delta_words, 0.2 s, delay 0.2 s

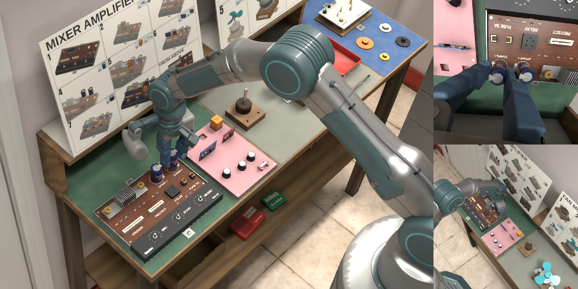R -7 1388 1079, 0 100 -1, -82 0 -58, 28. Base. Camera 1429, 6 77 63, 100 -8 0

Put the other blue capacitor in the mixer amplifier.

R down 3 tipaway 0 close 28 B500500500
